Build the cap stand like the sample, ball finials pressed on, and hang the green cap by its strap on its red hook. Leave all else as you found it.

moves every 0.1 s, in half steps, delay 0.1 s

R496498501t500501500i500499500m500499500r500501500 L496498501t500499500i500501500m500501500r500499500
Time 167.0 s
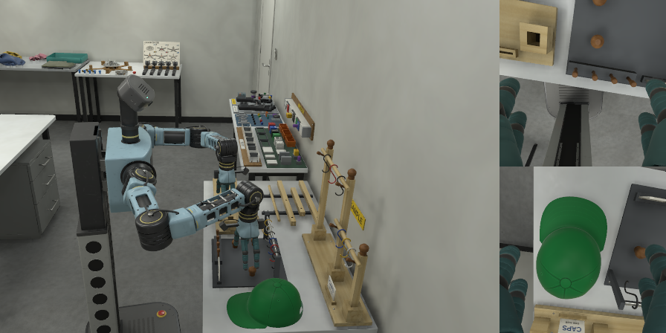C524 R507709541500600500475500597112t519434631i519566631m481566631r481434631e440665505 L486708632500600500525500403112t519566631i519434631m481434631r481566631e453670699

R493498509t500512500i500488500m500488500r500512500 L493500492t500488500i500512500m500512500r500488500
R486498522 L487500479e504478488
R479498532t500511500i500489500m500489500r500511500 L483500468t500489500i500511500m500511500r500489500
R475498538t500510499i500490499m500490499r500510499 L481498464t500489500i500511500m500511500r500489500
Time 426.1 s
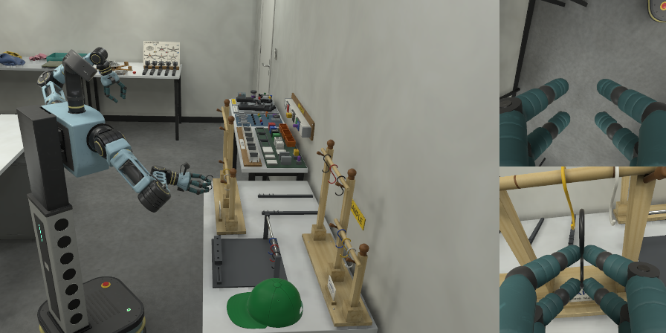C524 R463717678596526511508510401000t519491631i519507631m481507631r481491631e422691598 L344650776530594517419534453025t518521631i519479631m481479631r481520631e262636776

R487426621501498497500e456600629
R492426619e449586640
R496424618499498496500e447566647
R498426617498498494500e462536648
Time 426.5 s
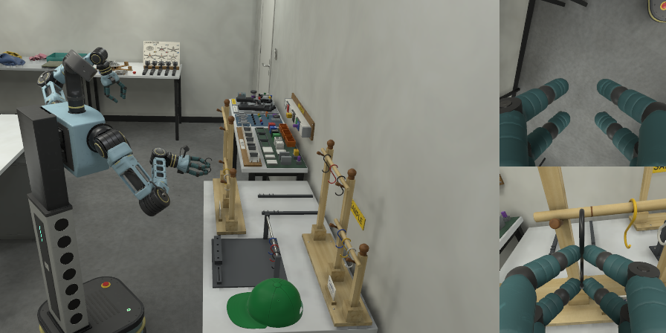C524 R461705699596526511509510401000t519491631i519507631m481507631r481491631e416708619 L344650776530594517419534453025t518521631i519479631m481479631r481520631e262636776

R501424618496498495500e480508644
R501424618496498495500e480492644
R499424619496498495500e482474639
R499426619497498492500
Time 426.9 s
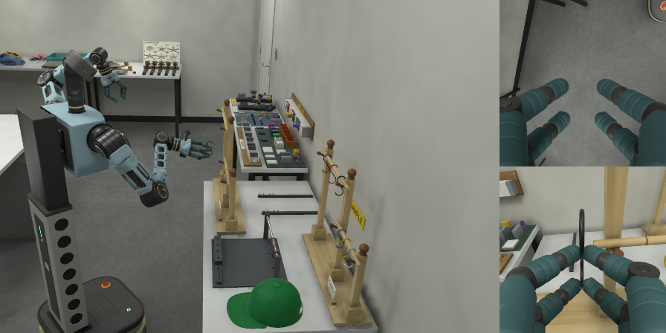C524 R461693719596524511509507401000t519491631i519507631m481507631r481491631e411712644 L344650776530594517419534453025t518521631i519479631m481479631r481520631e262636776

R497426620496498493500
R495426620496496493500
R493426621496496493500
R492428619496496493500
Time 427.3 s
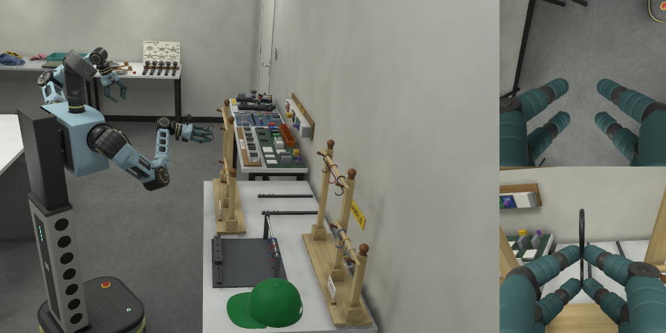C524 R460681739597522510509504401000t519491631i519507631m481507631r481491631e409704666 L344650776530594517419534453025t518521631i519479631m481479631r481520631e262636776

R497432613496498493500
R513448587496498495500e491418571
R528466558e502436542
R531484528
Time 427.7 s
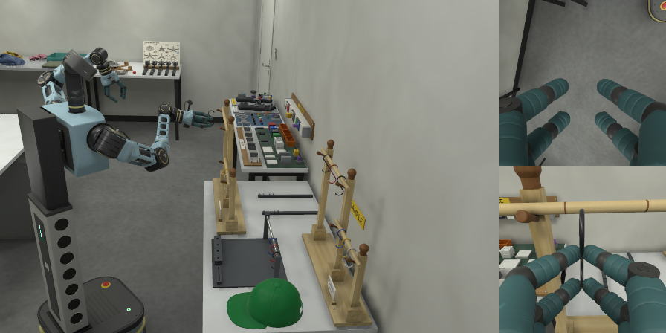C524 R460669759598519510510501401000t519491631i519507631m481507631r481491631e406690682 L344650777530594517419534453025t518521631i519479631m481479631r481520631e262636776

hold
hold
hold
hold
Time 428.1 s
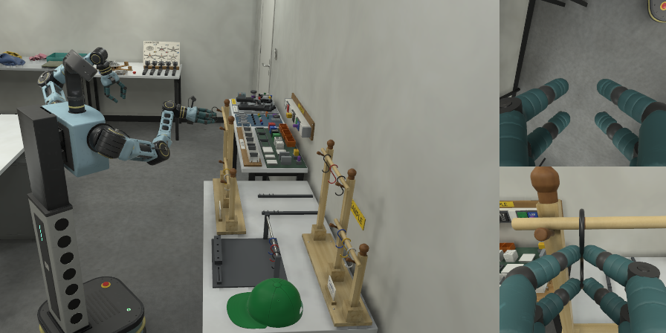C524 R464667762598518511511500401000t519491631i519507631m481507631r481491631e407685685 L344650776530594517419534453025t518521631i519479631m481479631r481520631e262636776

hold
hold
hold
R504500492
R503500490
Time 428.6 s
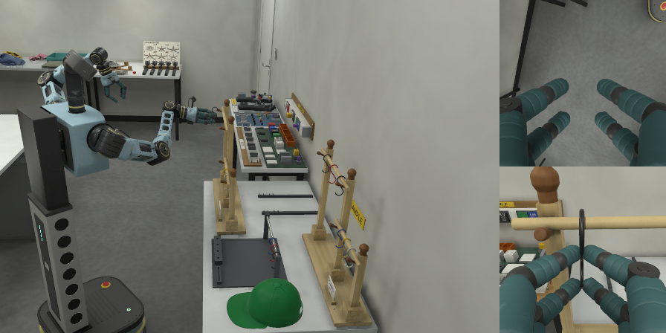C524 R464668763598518511511500401000t519491631i519507631m481507631r481491631e407685685 L344650776530594517419534453025t518521631i519479631m481479631r481520631e262636776

hold
hold
R501500496499500498500
hold
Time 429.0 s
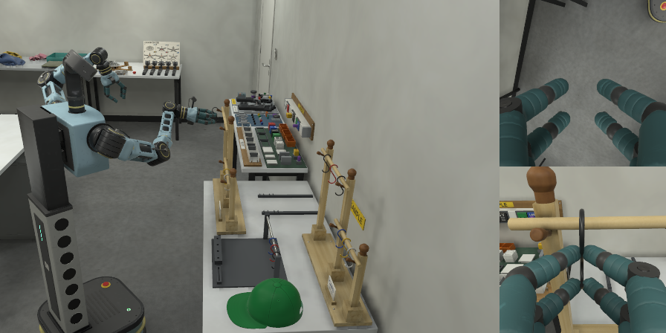C524 R464668762598518511511500401000t519491631i519507631m481507631r481491631e407685684 L344650776530594517419534453025t518521631i519479631m481479631r481520631e262636776

hold
R513498500
R528498501498500501500
R537500504
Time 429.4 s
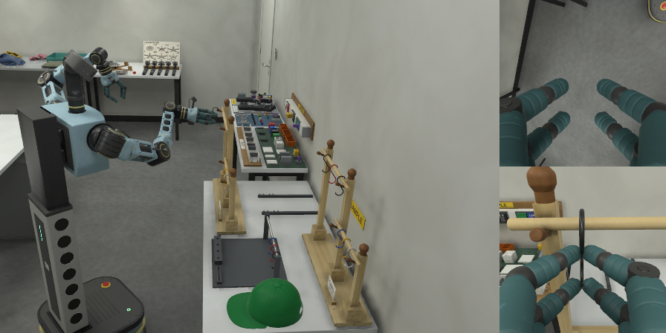C524 R465668762598517511511500401000t519491631i519507631m481507631r481491631e408685684 L344650776530594517419535453025t518521631i519479631m481479631r481520631e262636776

R541504503497500499500
R536510500
R529514498
R521516499500498500500
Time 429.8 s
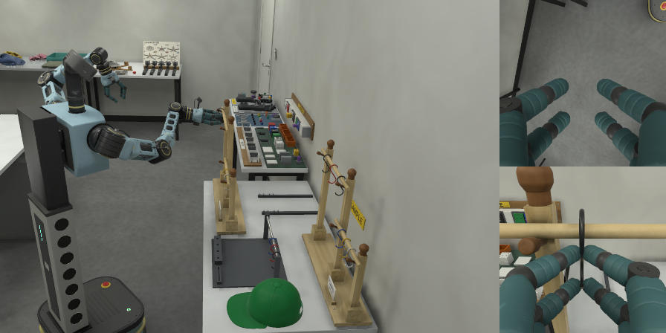C524 R472669763598517510511498401000t519491631i519507631m481507631r481491631e409683685 L344650776530594517419534453025t518521631i519479631m481479631r481520631e262636776

R515518499
hold
hold
R501502496
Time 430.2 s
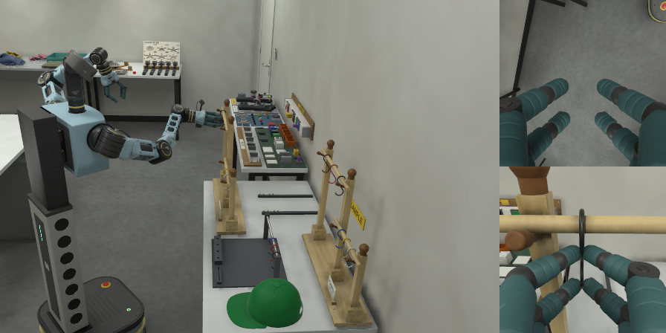C524 R474672763598517511511498401000t519491631i519507631m481507631r481491631e409683684 L344650776530594517419534453025t518521631i519479631m481479631r481520631e262636776

hold
hold
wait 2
Rt500502499i500496498m500496498r500504498
R499498496t500501500i500501500m500499500r500499500
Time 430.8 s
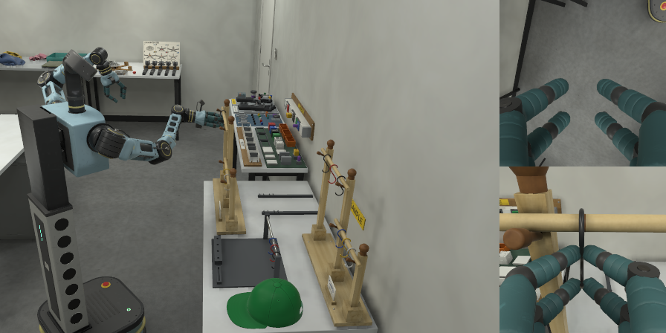C524 R474672763598517511511498401000t519491631i519507631m481507631r481491631e409684684 L344650776530594517419534453025t518521631i519479631m481479631r481520631e262636776

R497498497t500498500i500502500m500502500r500498500
R492500496t500496500i500504500m500504500r500496500
R475500494t500493500i500507500m500508500r500494500
R455502486t500495500r500495500
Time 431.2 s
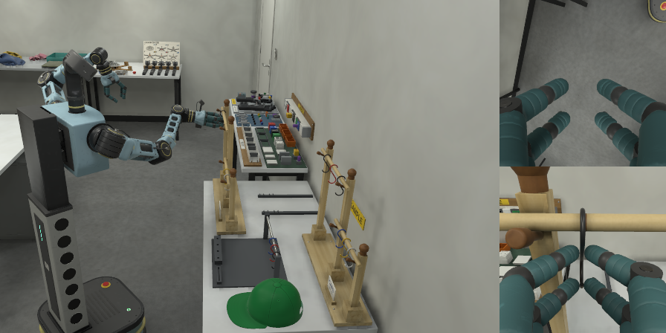C524 R473672763598517511511498401005t519488631i519510631m481509631r481488631e409684684 L344650776530594517419534453025t518521631i519479631m481479631r481520631e262636776

R443512465500502500500r500497500e495540479
R441524438i500502500e500560458
R452538404500504500500e509578433
R463548381499506503500e511584414
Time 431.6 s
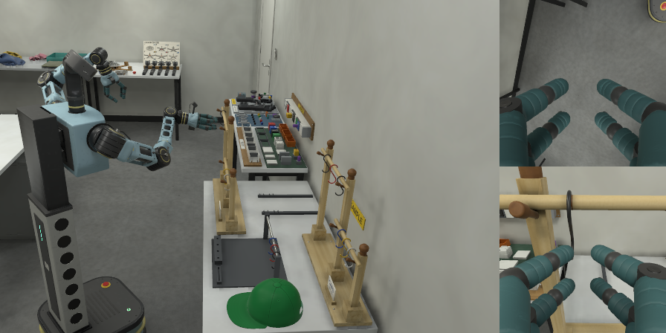C524 R464674758598517511511498401015t519484631i519515631m481515631r481484631e408690681 L344650777530594517419534453025t518521631i519479631m481479631r481520631e262636776

R473556367
R480560363499506503500
R483562364498508501500
R487562363498508501500e501556381
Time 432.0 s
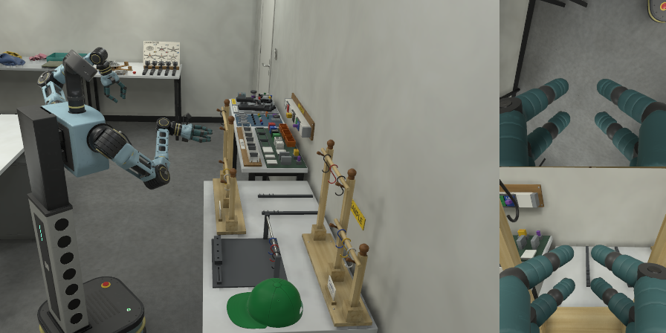C524 R460684737598519509510498400015t519484631i519516631m481516631r481484631e410704665 L344650776530594517419534453025t518521631i519479631m481479631r481520631e262636776

R491564363498508501500e501546375
R495566364499506503500e499536369
R500568365499506503500e495526364
R504570365499506503500e492512361
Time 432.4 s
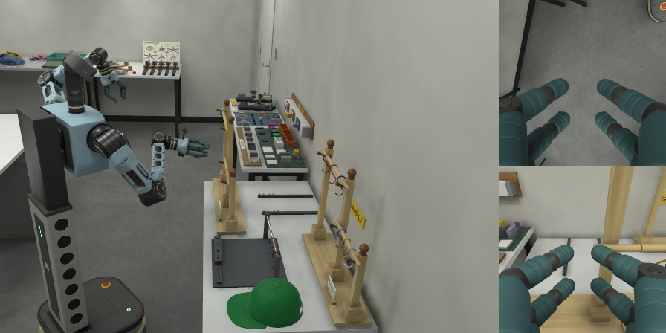C524 R458694715598520506507498400015t519484631i519516631m481516631r481484631e410713644 L344650776530594517419534453025t518521631i519479631m481479631r481520631e262636776

R509570366498506501500e491498357
R513570366498506501500e488484356
R518570369498506501500e489470358
R523570369e492454361
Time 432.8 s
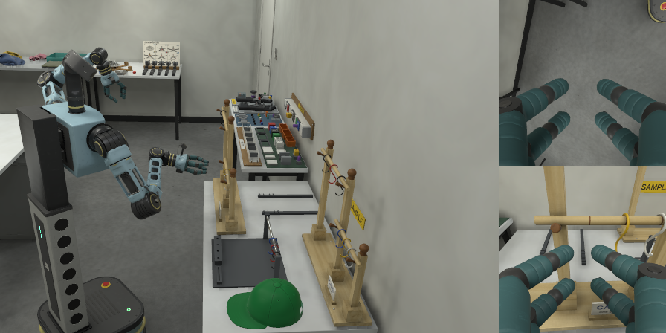C524 R459706693598521504505497400015t519484631i519516631m481516631r481484631e408714620 L344650776530594517419534453025t518521631i519479631m481479631r481520631e262636776

R530570371e495438368
R535570374500504500500e500426377
R541568374
R546568376
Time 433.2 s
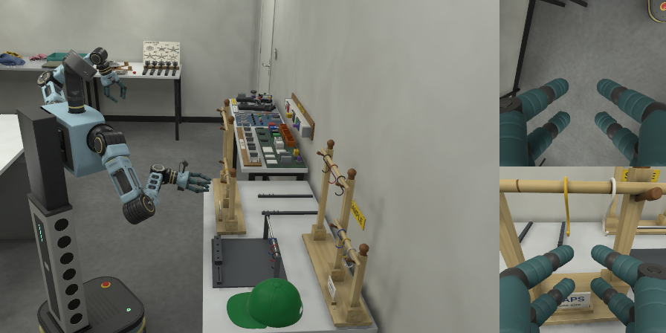C524 R464718672598521502503497400015t519484631i519516631m481516631r481484631e407705597 L344650776530594517419534453025t518521631i519479631m481479631r481520631e262636776

R553566378
R558562379
R565560380e529402454
R571556380502500499500e532408470
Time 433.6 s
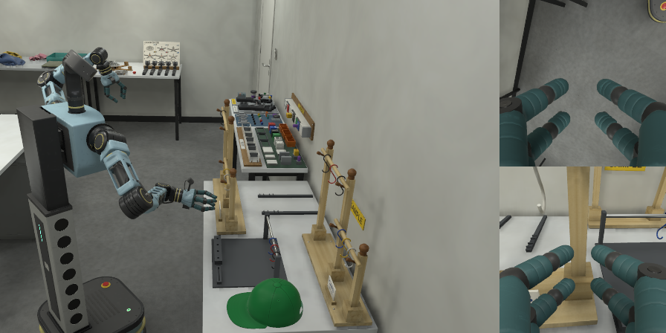C524 R473729652598520502502497400015t519484631i519516631m481516631r481484631e408689583 L344650776530594517419534453025t518521631i519479631m481479631r481520631e262636776

R578552382
R582548383502498499500
R585542386
R590536387502498499500
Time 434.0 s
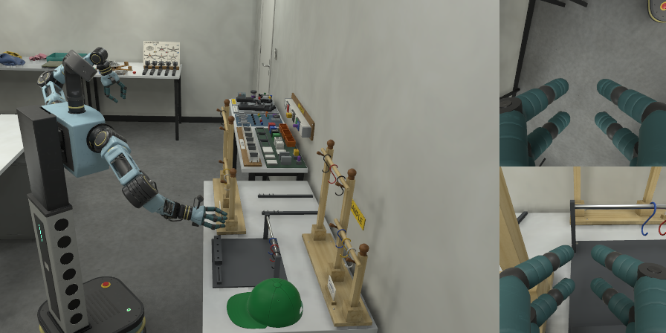C524 R485738633598520503504498400015t519484631i519516631m481516631r481484631e413675579 L344650776530594517419534453025t518521631i519479631m481479631r481520631e262636776

R594530387502498499500
R597526388502496499500e505496502
R601520389501496497500e499514504
R603516393503496497500e494532506
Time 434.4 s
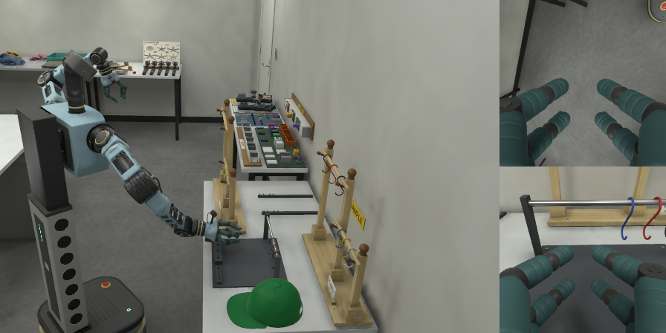C524 R501743615598519506506499400015t519484631i519516631m481516631r481484631e415671579 L344650776530594517419535453025t518521631i519479631m481479631r481520631e262636776

R607512404e494550515
R609510422502498499500
R601510450
R591514477
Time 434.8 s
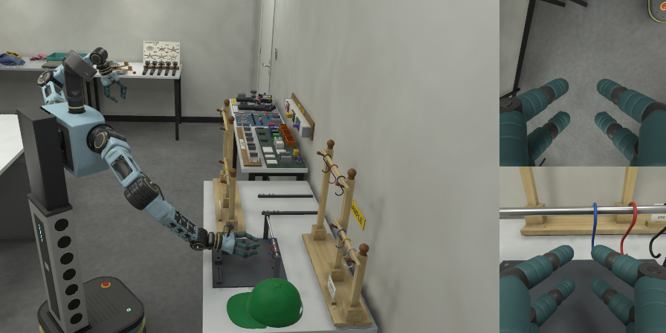C524 R519745601598517509509501400015t519484631i519516631m481516631r481484631e414678581 L344650776530594517419534453025t518521631i519479631m481479631r481520631e262636776

R573514496
R556510504
R535504503
hold
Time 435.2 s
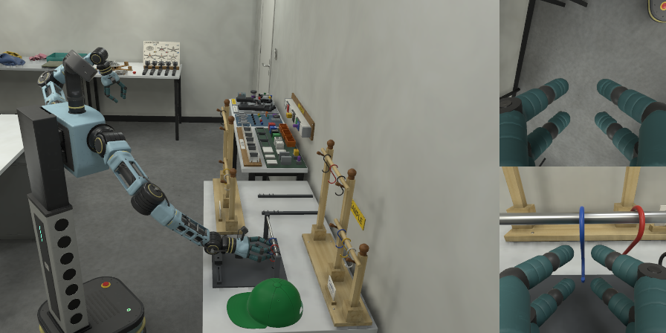C524 R531747599598517509509500400015t519484631i519516631m481516631r481484631e417689590 L345650776530594517419534453025t518521631i519479631m481479631r481520631e262636776

hold
hold
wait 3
R498498501
R496496501
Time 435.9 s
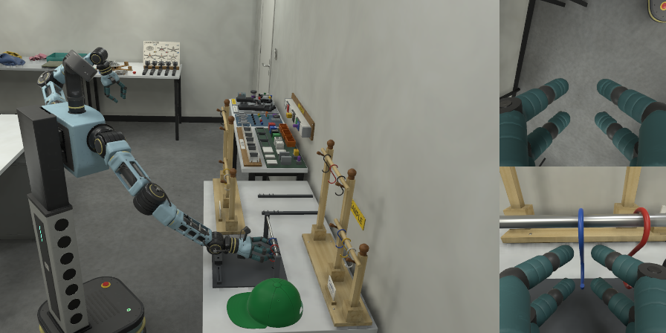C524 R532748599598518509509500400015t519484631i519516631m481516631r481484631e418690592 L344650776530594517419534453025t518521631i519479631m481479631r481520631e262636776

hold
R496496501
hold
hold
Rt500503500i500496500m500496500r500503500
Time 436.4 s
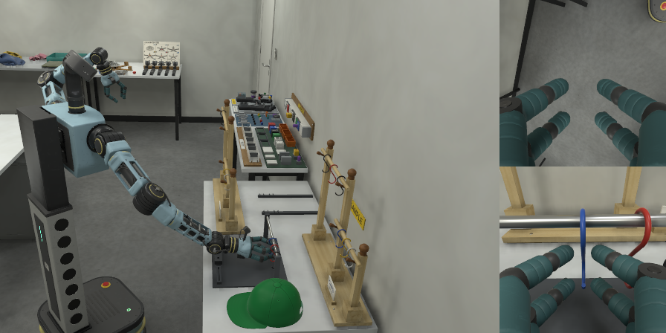C524 R532747600598518509509500400015t519484631i519516631m481516631r481484631e418690592 L344650776530594517419534453025t518521631i519479631m481479631r481520631e262636776

Rt500505500i500495500m500494500r500505500
R496498499i500495500
Rt500505500i500495500m500494500r500505500
Rt500505500i500495500m500494500r500505500
Rt500505500i500495500m500494500r500505500
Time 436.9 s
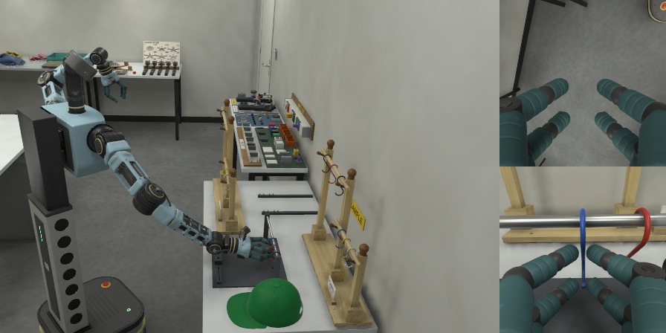C524 R532747600598518509509500400005t519489631i519511631m481510631r481489631e418690591 L344650776530594517419534453025t518521631i519479631m481479631r481520631e262636776

Rt499500500i500499500m500498500r500501500
Rt500503498i500494497m500494497r500505497
Rt500505497i500490495m500491495r500509496
Ri500491496
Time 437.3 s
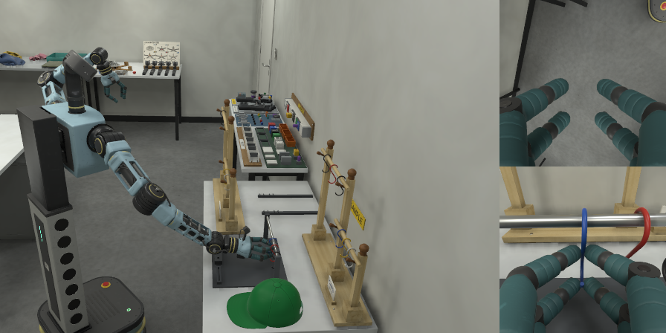C524 R532747600598518509509500400001t518491631i519509632m481507632r481490631e418690591 L344650776530594517419534453025t518521631i519479631m481479631r481520631e262636776

hold
Rt500504498
Ri500493497
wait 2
R497492499
R497486499
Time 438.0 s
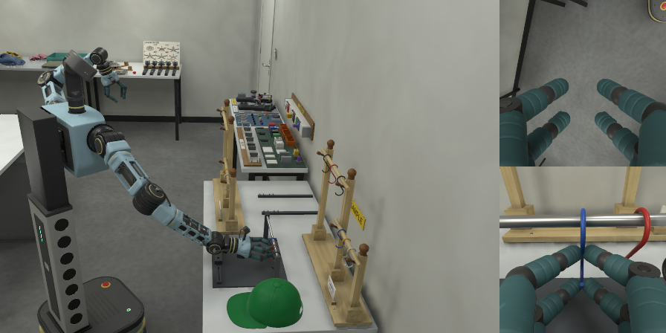C524 R532747600598518509509500400000t519492630i519508631m481507631r481491631e418690591 L344650776530594517419534453025t518521631i519479631m481479631r481520631e262636776

R493480498
R485476499
R476476498
R466476499
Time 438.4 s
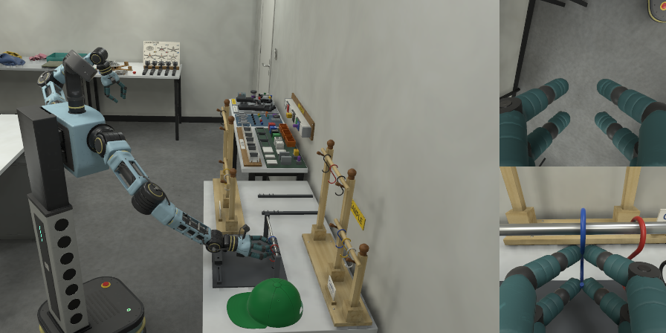C524 R531745599598518508509500400000t519492630i519508631m481507631r481491631e417687589 L345650776530594517419534453025t518521631i519479631m481479631r481520631e262636776

R450484502
R434490510499500498500
R417496535501504496500e492454471
R405498562500506494500
